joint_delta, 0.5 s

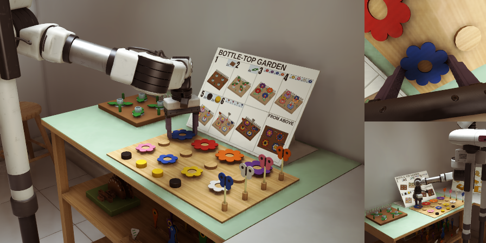R joints 69 77 -103 98 -107 80 -25, 716 -155 24, 1 -1 -100, -84 54 -2, 79. Torso joints 683. Base. Camera -360 -993 601, 73 57 -37, 61 -79 0

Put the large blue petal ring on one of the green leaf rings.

R497513512514513513511491 B500500500
